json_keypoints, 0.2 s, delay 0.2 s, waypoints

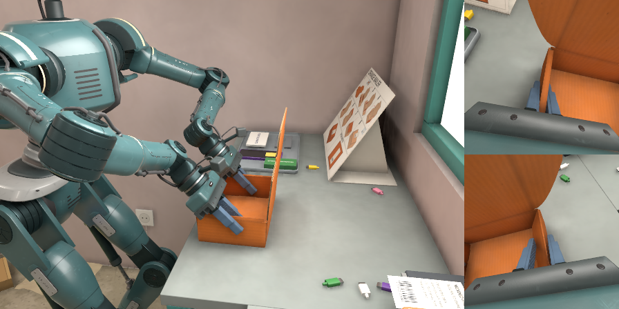R 475 -106 48, 70 4 -71, 3 -100 -3, 24. L 465 112 28, 69 3 -72, 4 -100 0, 9. Base. Camera 646 -848 519, -22 90 -37, 97 23 -1
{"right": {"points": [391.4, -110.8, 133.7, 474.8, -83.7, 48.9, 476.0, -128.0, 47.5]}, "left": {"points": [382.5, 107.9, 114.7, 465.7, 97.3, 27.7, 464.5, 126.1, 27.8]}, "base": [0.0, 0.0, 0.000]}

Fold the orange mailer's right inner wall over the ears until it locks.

{"right": {"points": [390.8, -116.5, 121.7, 475.0, -99.5, 36.6, 475.6, -129.3, 36.5]}, "left": {"points": [379.7, 109.0, 104.7, 465.5, 103.6, 20.4, 464.7, 123.5, 20.7]}, "base": [0.0, 0.2, 0.001]}
